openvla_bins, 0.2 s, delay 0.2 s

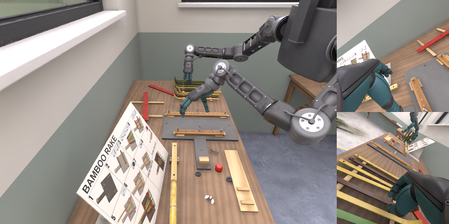R 149 -217 1445, 1 85 52, -17 52 -84, 16, tips 15 31 124, 24 63 125, 6 63 125, -10 40 66. L 121 -4 920, 0 85 53, 99 -8 12, 96, tips 15 12 123, 21 -106 124, 4 -106 125, -13 -107 122. Base. Camera 650, 0 -84 -54

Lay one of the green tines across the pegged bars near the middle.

111 128 144 128 121 123 46 128 128 128 128 128 128 128 128 128 128 128 128 128 128 128 128 128 128 255 128 128 128 128 128 128 128 128 128 128 128 128 128 128 128
